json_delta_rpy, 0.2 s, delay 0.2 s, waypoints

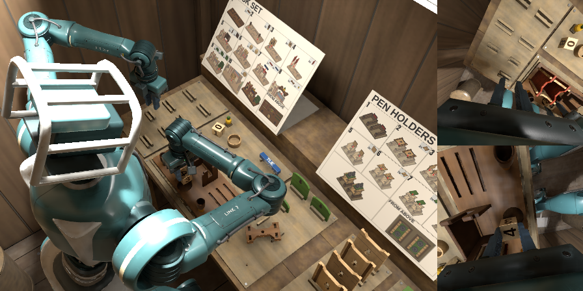R 317 54 57, 0 0 -100, -100 10 0, 33. L 372 271 163, 1 1 -100, 26 -97 0, 22. Base. Camera -95 -573 1191, 40 45 -80, 74 -67 -1

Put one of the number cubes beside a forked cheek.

{"right": {"position": {"x": 10.4, "y": 4.1, "z": -5.0}, "grip": 0.00}, "left": {"position": {"x": 0.5, "y": -0.6, "z": 0.4}, "rotation": {"roll": -0.2, "pitch": 0.1, "yaw": -0.5}}, "base": {"forward": -0.5, "left": 0.1, "turn_left": 0.0}}
